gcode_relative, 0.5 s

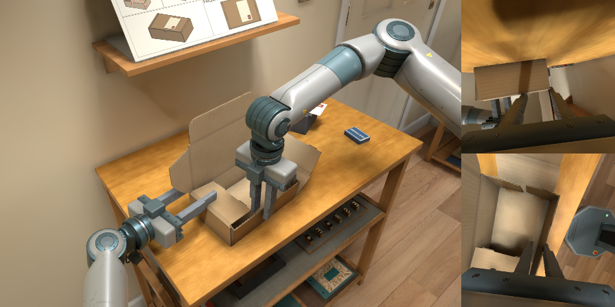R 560 1 50, 3 1 -100, -100 -2 -3, 25. L 689 71 84, 2 -99 -12, 100 2 0, 56. Base. Camera 224 455 668, 54 -57 -62, -74 -67 -3

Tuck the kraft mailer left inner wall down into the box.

T1 G91 G1 X11.8 Y25.3 Z44.0 A-1.0 B0.0 C25.1 S76.1
T2 G91 G1 X0.0 Y0.0 Z0.0 A0.0 B0.0 C0.0 S55.0
